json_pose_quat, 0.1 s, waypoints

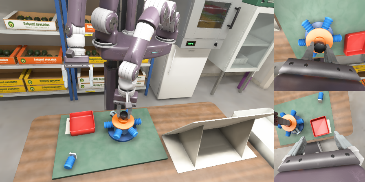R 248 -362 215, 40 -8 -91, -22 -98 -1, 94. L 396 -202 119, 0 -1 -100, -48 -88 1, 36. Base. Camera 876 -432 656, -69 40 -60, 42 90 12
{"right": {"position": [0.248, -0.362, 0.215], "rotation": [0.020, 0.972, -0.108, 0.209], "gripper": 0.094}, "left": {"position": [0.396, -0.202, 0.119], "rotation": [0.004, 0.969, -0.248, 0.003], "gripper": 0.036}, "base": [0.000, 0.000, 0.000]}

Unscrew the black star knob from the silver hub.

{"left": {"position": [0.396, -0.200, 0.119], "rotation": [0.004, 0.996, 0.094, 0.000], "gripper": 0.026}, "base": [0.001, 0.001, 0.000]}
